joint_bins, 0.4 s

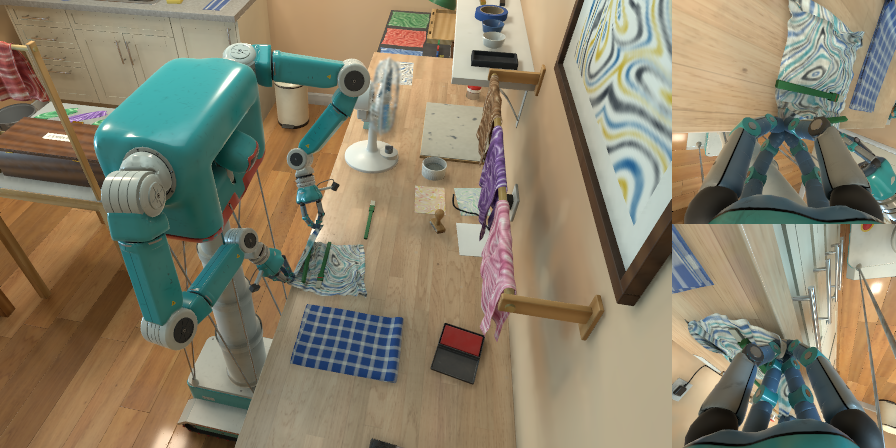R joints 8 24 -73 119 -12 -77 -43, 240 -48 933, 48 24 -84, -53 85 -6, 0, tips 0 -8 125, 7 0 126, 0 4 127, -6 0 128. L joints 83 32 -147 128 -25 -54 -25, 272 144 970, 33 -50 -80, 82 -28 51, 0, tips 0 8 122, 7 0 121, 0 -5 120, -6 0 121. Torso joints 679. Base. Camera 582 -909 2011, -16 71 -69, 98 22 -1

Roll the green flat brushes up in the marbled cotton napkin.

128 128 127 127 127 127 127 0 128 128 128 128 128 128 128 128 128 128 128 128 127 128 129 127 129 128 127 0 128 128 128 128 128 128 128 128 128 128 128 128 128 128 128 128
